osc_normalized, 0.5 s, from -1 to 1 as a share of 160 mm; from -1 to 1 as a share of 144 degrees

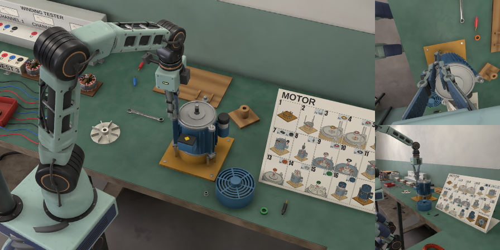R 400 -112 207, 0 0 -100, 98 22 0, 10. Camera -557 -752 1358, 58 36 -73, 51 -86 -2

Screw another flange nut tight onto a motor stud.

[0.003, 0.001, 0.001, 0.000, 0.000, -0.005, 1.00]
